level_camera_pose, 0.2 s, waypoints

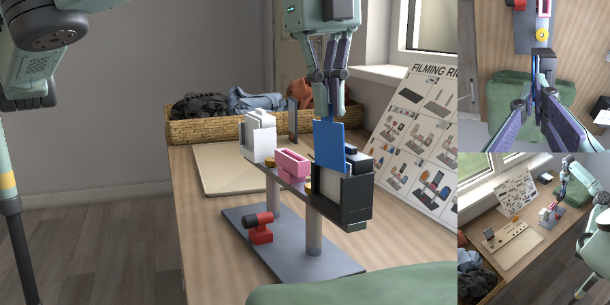R 122 108 554, 5 99 -11, 94 -1 35, 2. Base. Camera 376, -1 29 96, 100 5 0
R531527388505599489594499535002 B500500500

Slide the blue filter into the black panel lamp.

R531528388504600491594500535000
